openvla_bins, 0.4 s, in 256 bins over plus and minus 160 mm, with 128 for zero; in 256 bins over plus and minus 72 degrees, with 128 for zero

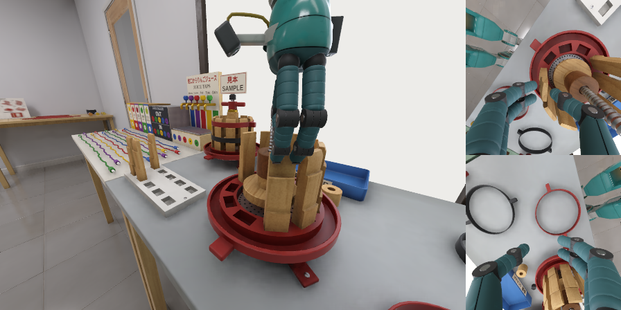R 254 6 98, 0 94 34, -88 17 -45, 44, tips 0 -31 145, 12 30 146, -12 30 147. L 65 -11 199, 0 95 32, 7 -32 95, 20, tips 0 19 145, 12 -18 147, -12 -18 147. Base. Head 27 20. Camera 253, 0 -94 -34

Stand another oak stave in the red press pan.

128 128 128 128 128 128 91 128 128 128 128 128 128 128 128 128 74 110 137 128 138 132 48 128 128 128 128 128 128 128 128 128 128 128 128 128 128
